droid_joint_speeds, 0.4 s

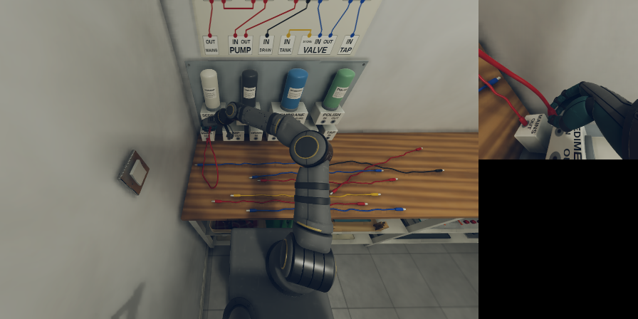R joints 14 55 59 74 -15 28 -72, 598 300 1021, 44 13 -89, 4 98 17, 9, tips 11 29 104, 20 51 105, 5 50 105. Torso joints 571. Base. Head 0 52. Camera 15 159 1536, 61 0 -79, 0 -100 0

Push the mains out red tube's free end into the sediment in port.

[-0.28, 0.35, -0.07, -0.63, -0.06, 0.23, -0.15, 1.00, 0.000, 0.000, 0.000, 0.000, 0.000, 0.000, 0.000, 0.000, 0.000, 0.000, 0.000, 0.000, 0.000, 0.00, 0.00]
